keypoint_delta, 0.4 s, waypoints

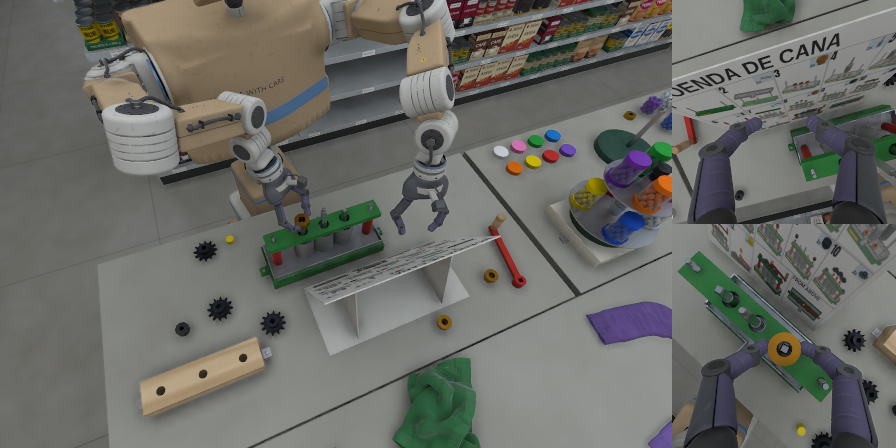R -60 738 488, 42 88 -21, -46 0 -89, 32, tips 0 -24 146, 0 24 146. L 204 668 425, 4 97 -26, -99 0 -15, 51, tips 0 34 146, 0 -34 147. Base. Camera 944, 3 84 54, 100 -3 0

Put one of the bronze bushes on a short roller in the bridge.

R500507500493499487506499513t500511496i500484495 L500500500495500499504500501i500499500 B500500500
